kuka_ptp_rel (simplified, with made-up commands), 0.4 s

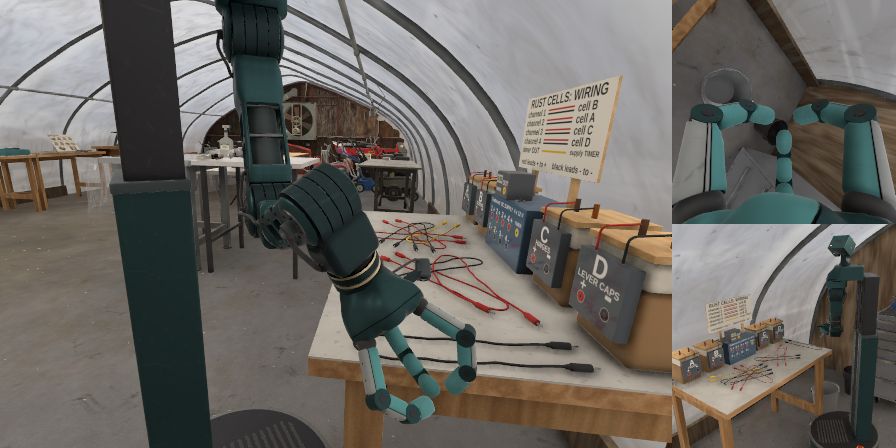R joints 99 22 89 33 -112 14, 112 -504 61, 28 -63 -72, -46 -75 48, 25, tips 0 -21 136, 18 10 136, -18 10 136. Torso joints 671. Base. Camera -138 -699 327, 49 83 -25, 86 -51 2

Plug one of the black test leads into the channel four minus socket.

PTP_REL {A1 0.03, A2 0.15, A3 -0.29, A4 -0.07, A5 0.08, A6 -0.12}
SET_base({forward 7.6, left 0.1, turn_left 2.13})
